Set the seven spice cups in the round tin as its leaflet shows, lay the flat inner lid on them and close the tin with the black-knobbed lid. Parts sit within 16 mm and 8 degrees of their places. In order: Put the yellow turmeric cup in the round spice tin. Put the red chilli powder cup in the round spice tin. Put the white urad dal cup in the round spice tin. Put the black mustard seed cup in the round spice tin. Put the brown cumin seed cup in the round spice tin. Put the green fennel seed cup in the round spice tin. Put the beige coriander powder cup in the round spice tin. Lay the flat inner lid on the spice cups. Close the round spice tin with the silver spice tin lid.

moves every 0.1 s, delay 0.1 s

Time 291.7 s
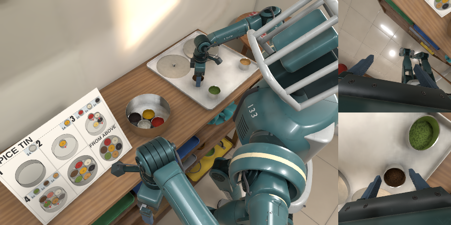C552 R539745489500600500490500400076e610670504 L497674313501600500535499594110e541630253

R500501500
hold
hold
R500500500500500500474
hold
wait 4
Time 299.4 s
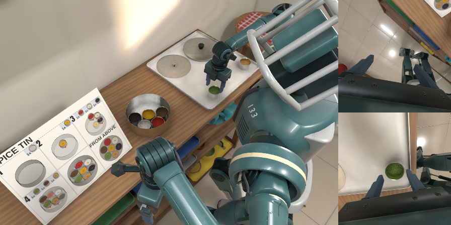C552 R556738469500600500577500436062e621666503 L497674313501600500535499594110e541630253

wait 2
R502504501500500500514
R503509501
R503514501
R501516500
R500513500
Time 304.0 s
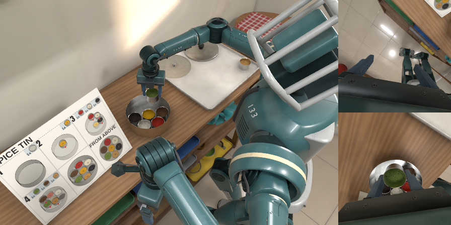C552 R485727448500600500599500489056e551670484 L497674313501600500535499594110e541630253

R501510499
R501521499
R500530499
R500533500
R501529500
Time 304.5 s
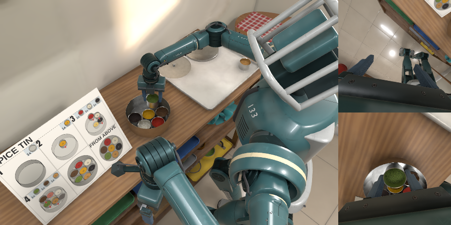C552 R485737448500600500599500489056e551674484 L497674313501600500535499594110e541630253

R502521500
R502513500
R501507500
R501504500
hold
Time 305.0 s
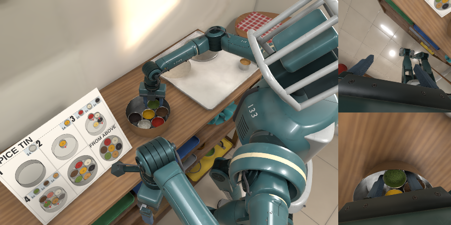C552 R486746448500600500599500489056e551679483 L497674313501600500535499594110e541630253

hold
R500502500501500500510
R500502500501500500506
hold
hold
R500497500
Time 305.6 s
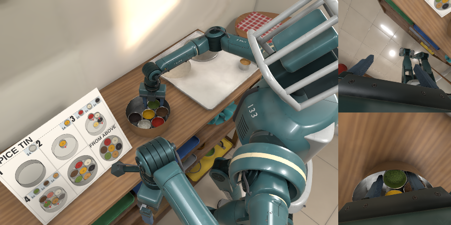C552 R486746448500600500599500489062e551679483 L497674313501600500535499594110e541630253

R500492500
R500482500
R500471500
R504463503499501500500
R512460507499504500500e510477513
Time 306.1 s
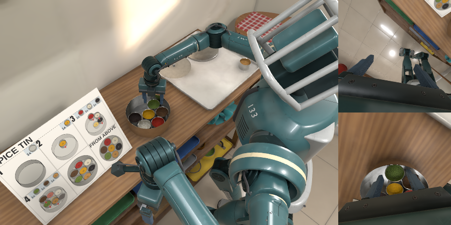C552 R486737448500600500599500489062e552676484 L497674313501600500535499594110e541630253

R524467514500507499500e520481519
R536481522500508499500
R543492527500509500500
R546498528500509500500
R546501527500509499500
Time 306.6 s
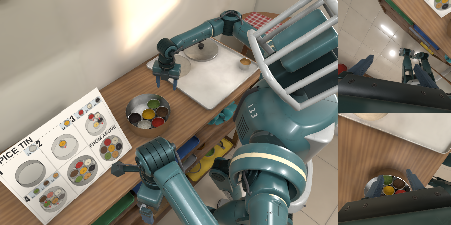C552 R503724459499600500597501475062e566669495 L497674313501600500535499594110e541630253

R546503527499509499500
R545504528499508499500
R546505529500508499500
R546504528500509500500
R545504527500509500500
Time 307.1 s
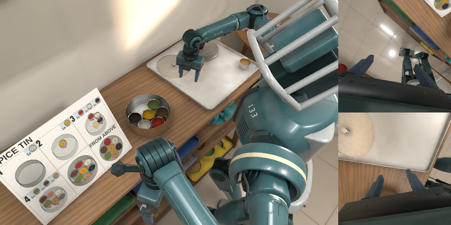C552 R528726474500600500592500460062e594668504 L497674313501600500535499594110e541630253

R545504527500509499500
R546504528500509499500
R546504528500509499500
R545503528500508500500
R545503528500508500500
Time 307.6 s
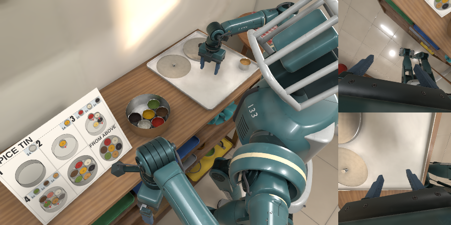C552 R553729490500600500584500445062e624664502 L497674313501600500535499594110e541630253

R545504527500509499500
R546504528500509499500e539493479
R545503528500509500500
R545504528500509500500
R546506527501508499500
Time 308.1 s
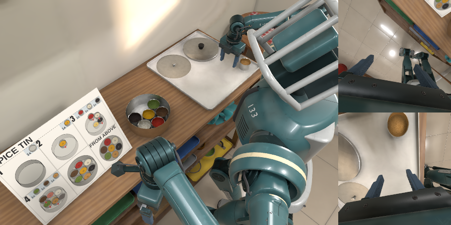C552 R577730505499600500573500432062e647658491 L497674313501600500535499594110e541630253

R544507526501508499500e524495479
R542508526500508500500
R535510522500507500500
R526513516
R515511509500502499500
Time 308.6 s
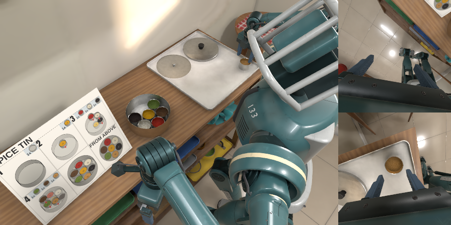C552 R599735518500600500563500422062e659655481 L497674313501600500535499594110e541630253

R506507504
R501503501
hold
hold
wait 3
R501505501500500500514
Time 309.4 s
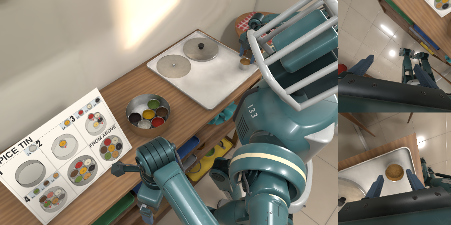C552 R601738520500600500562500422062e659655481 L497674313501600500535499594110e541630253

R502510501
R502514501
R501515501
R500513500
R499509500e500504501
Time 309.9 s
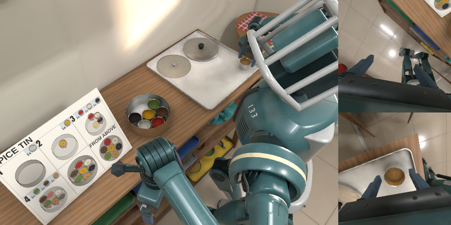C552 R602744521500600500562499422076e657655482 L497674313501600500535499594110e541630253

R500504500
hold
hold
hold
R500500500500500500474
hold
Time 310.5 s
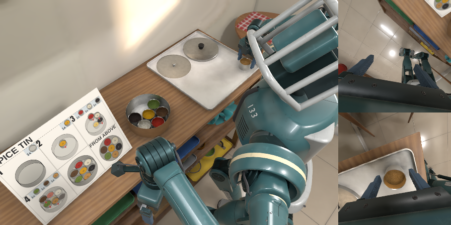C552 R602746521500600500562499422076e657657483 L497674313501600500535499594110e541630253

hold
hold
hold
hold
R500497500
R500492500500500500490
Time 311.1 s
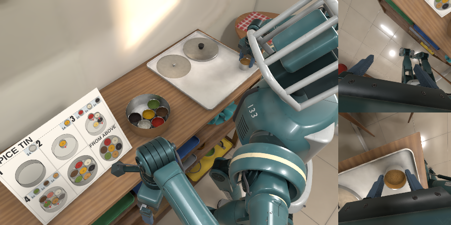C552 R602746521500600500562499422057e657657483 L497674313501600500535499594110e541630253

R499482500500498500500
R499471500500495500500
R493463496500491500500
R482460490500487500500e503500497
R470466484500484500500
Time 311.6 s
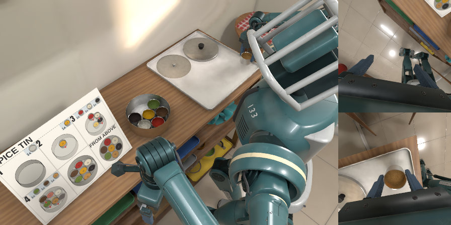C552 R601734520500600500568500427057e660654480 L497674313501600500535499594110e541630253

R460477479500483500500
R455487475499484500500
R453494474499484500500
R452497473499484501500
R452499473500484501500
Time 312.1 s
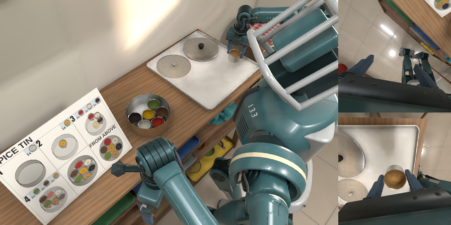C552 R580722508501600500587500450057e652656488 L497674313501600500535499594110e541630253

R453500474500484500500
R453500474500484500500
R453500474500484501500
R453501473500484500500
R452501473500483500500
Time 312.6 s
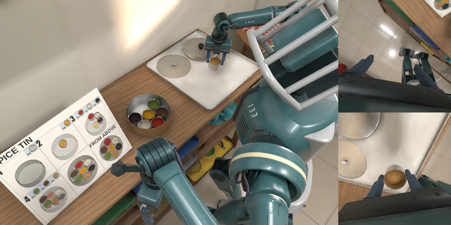C552 R555722493500600500598500479057e629662500 L497674313501600500535499594110e541630253

R452500474500484500500
R453499474499484501500e446507505
R453500473499483501500
R453500474500484501500
R453500474500484500500
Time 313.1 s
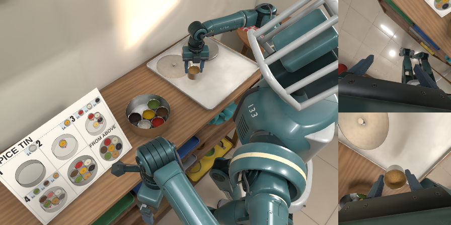C552 R529722478500600500599500511057e599667505 L497674313501600500535499594110e541630253

R452500474500484500500
R453500473500484501500
R454500474500484501500
R453500474500484501500
R452500474501484501500
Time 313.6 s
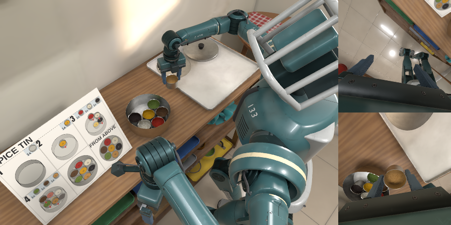C552 R503722464501600500592500540057e571670497 L497674313501600500535499594110e541630253

R452501474501483501500
R454502475500484501500
R456504476500485501500
R462506480500488501500
R471509485500493500500
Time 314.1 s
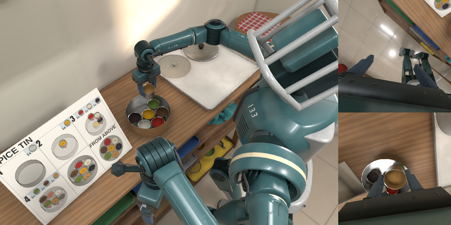C552 R478723449500600500576500565057e547671480 L497674313501600500535500594110e541630253

R483508491500497500500
R493506497
R498503500
hold
hold
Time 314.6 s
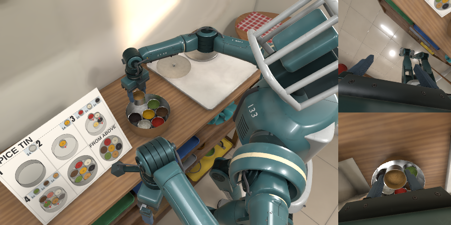C552 R469727445500600500571500571057e540672471 L497674313501600500535499594110e541630253

hold
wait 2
R500504500
R499510500
R500521500
R500530500
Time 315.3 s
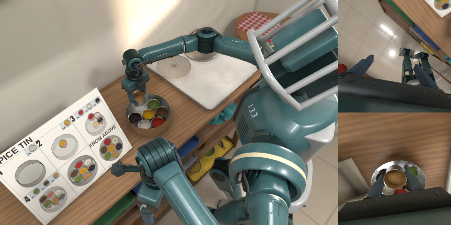C552 R469729444500600500571500570057e540673471 L497674313501600500535499594110e541630253

R501533500
R500528500
R500521501501500501500
R500513500
R500507500
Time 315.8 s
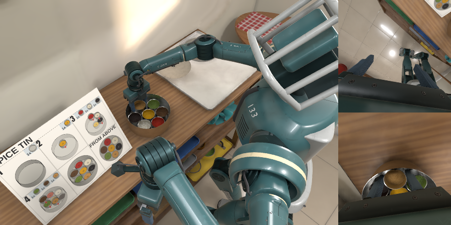C552 R469744445500600500571500570057e540680469 L497674313501600500535499594110e541630253

R500504500
hold
hold
R500501500500500500510
R500501500500500500505
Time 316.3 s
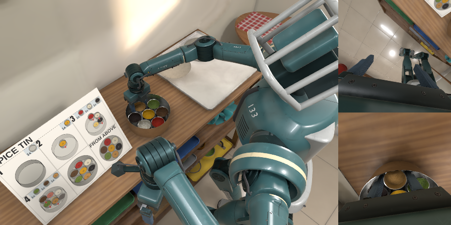C552 R469746445500600500571500570057e540681469 L497674313501600500535499594110e541630253

hold
hold
R500497500
R500493500
R500484500
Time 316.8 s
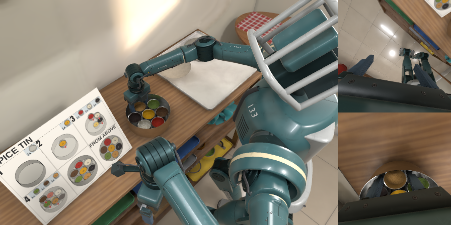C552 R469745445500600500571500570062e540680469 L497674313501600500535499594110e541630253

R500473500
R502464504500502500500
R506461512500505500500
R512468524500507500500
R519483536499509499500
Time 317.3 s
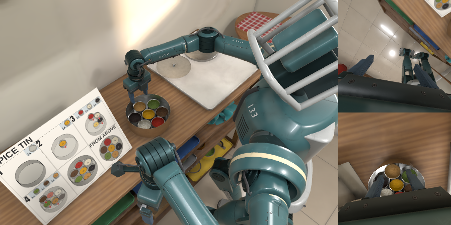C552 R471728448499600501574500567062e541673473 L497674313501600500535499594110e541630253

R523496543499510499500
R524503546500511500500
R524506546500510500500
R524507546500510500500
R524508545500510500500
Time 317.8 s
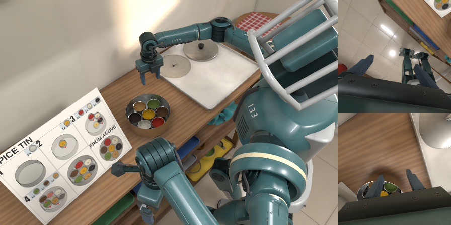C552 R483728472500600500586500552062e556672488 L497674313501600500535499594110e541630253

R524508546500511499500
R524508546500511499500
R524509546500510500500
R524509545501510500500
R524509546501510500500
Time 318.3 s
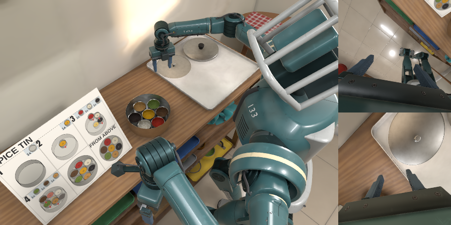C552 R496732497500600500594500534062e570673497 L497674313501600500535499594110e541630253

R523511544500510500500
R522513542500510500500
R518514534500508500500
R513514524501505500500
R507512513
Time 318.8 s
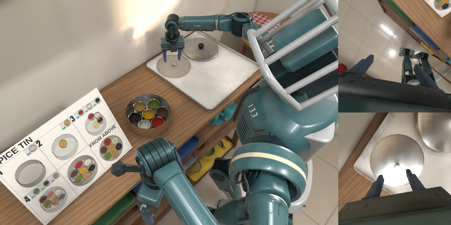C552 R507739519500600499599500517062e579674500 L497674313501600500535499594110e541630253

R503507506
R501503502500500500500
R500501500
hold
hold
hold
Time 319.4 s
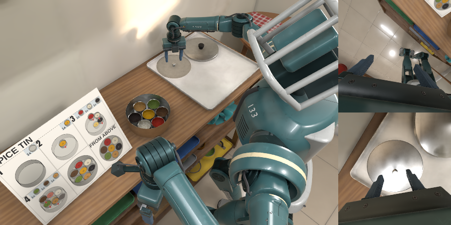C552 R508742521500600500599500516062e580675500 L497674313501600500535499594110e541630253

hold
R500504499500500500478
R500509498
R501516499
R500519500
R500515500
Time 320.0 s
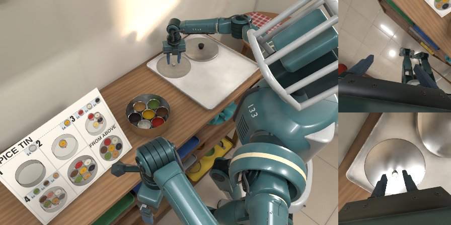C552 R508747521500600500599500516040e580677500 L497674313501600500535499594110e541630253

R500508500
R501504500
hold
hold
hold
R500500500500500500470
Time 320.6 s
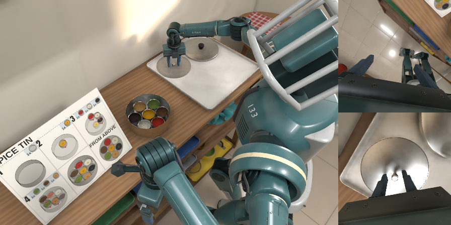C552 R508750521500600500599500516040e579679499 L497674313501600500535499594110e541630253

hold
hold
hold
hold
hold
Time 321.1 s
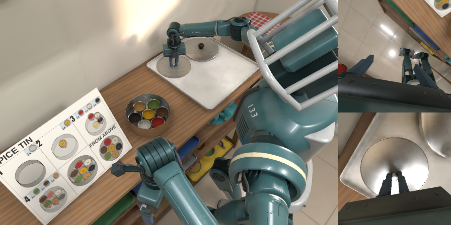C552 R508750521500600500599500516017e579679499 L497674313501600500535499594110e541630253

R500497500
R500491500
R499481499500497500500
R498469496500493500500
R495462487500488500500
R491463473499484500500e498483503
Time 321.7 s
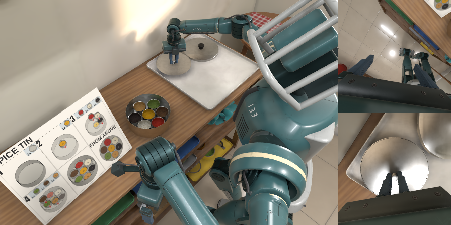C552 R508742520500600500598500521017e580676500 L497674313501600500535499594110e541630253

R487470461499481499500
R484480453500481499500
R483489449500481500500
R483495447499481500500
R483498447499481500500
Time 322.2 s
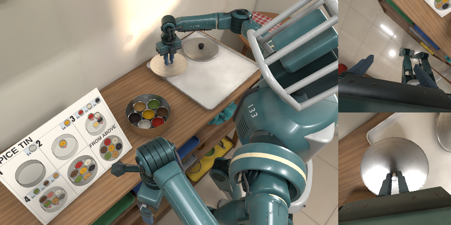C552 R502729499500600501585500553017e577670500 L497674313501600500535499594110e541630253

R482499447500481500500
R483500447500481500500
R483501447499481500500
R484501449499482500500
R484501450500482500500
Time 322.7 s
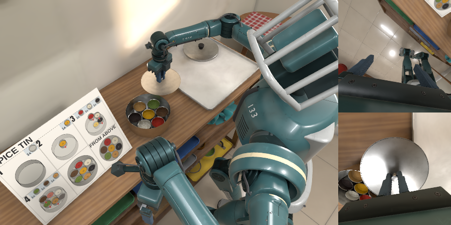C552 R493728470500600500560500580017e564672494 L497674313501600500535499594110e541630253

R486502456500486500500
R489503467500492500500
R493504480499496501500
R497503490
R499501497500500500500
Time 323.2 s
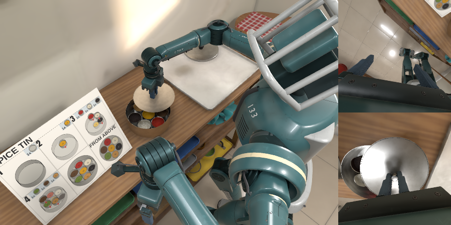C552 R486730449500600500542500591017e552674485 L497674313501600500535499594110e541630253

hold
hold
R500500500
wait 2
R497498492503500499500
R494497484505500498500
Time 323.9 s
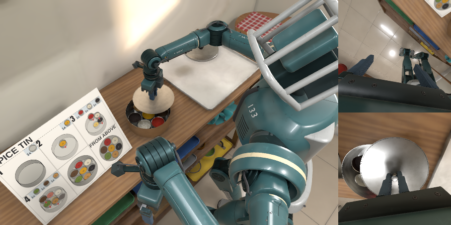C552 R486731448500600500542500591017e552674485 L497674313501600500535499594110e541630253

R491498477507500498500
R491500475508500497500
R492503478506500498500
R494506483503500499500
R496507490
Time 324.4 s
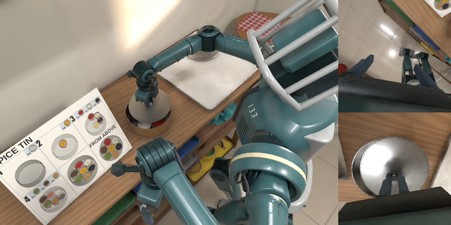C552 R482731437504599512541487590017e542673473 L497674313501600500535499594110e541630253

R497505494
R498502494
R498501493
R498501495
R499503498
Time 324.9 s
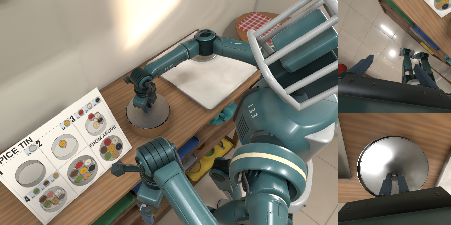C552 R480733433505599513542487590017e539674469 L497674313501600500535499594110e541630253

R500506500498500501500
R501510500496500502500
R501511501494500503500
R500511501492500503500
R500509501493500502500
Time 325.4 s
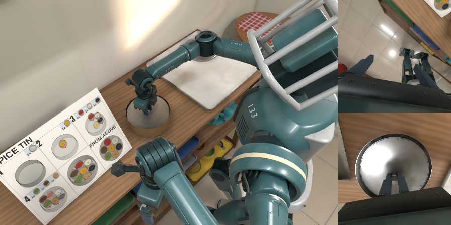C552 R480737433502600507542492590017e541677471 L497674313501600500535499594110e541630253

R501506501496500501500
R501503500
hold
R500500500500500500500
hold
R500500500500500500537
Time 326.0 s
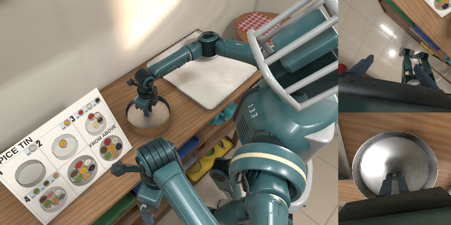C552 R480740433500600500542500591017e543679474 L497674313501600500535499594110e541630253

hold
hold
hold
hold
hold
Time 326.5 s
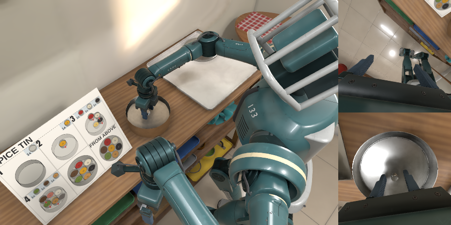C552 R480740433500600500542500591052e543679474 L497674313501600500535499594110e541630253

R500499500
R500495500
R500488501
R503479506500503500500
R507473513500507500500
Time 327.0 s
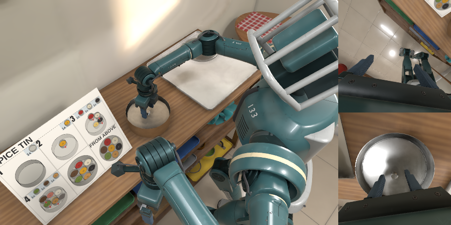C552 R481737433500600500542500591054e543678474 L497674313501600500535499594110e541630253

R515477526500511500500
R522485539500514500500
R525492546499515500500
R526498547499514499500
R527502548500514499500
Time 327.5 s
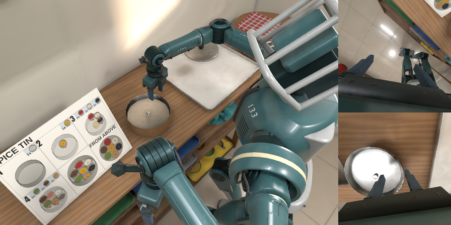C552 R490728452500600500562501578054e555673487 L497674313501600500535499594110e541630253

R527502547501514500500
R527503546500515500500
R526503546500515500500
R526503547500514499500
R527503548500514499500
